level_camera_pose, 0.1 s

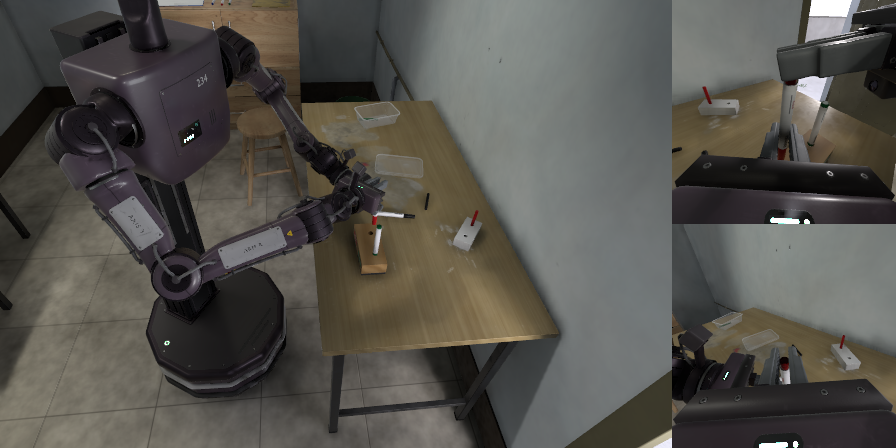R 137 669 826, 59 25 77, 79 -1 -61, 12. L 137 760 826, 72 30 -63, -66 0 -75, 13. Base. Camera 1614, 2 71 71, 100 -3 0
R534667457559525577579499439012 L534690457572530437434500425013 B500500500

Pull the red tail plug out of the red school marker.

R534666457560525576579499439000 L534690457572530437434500425000
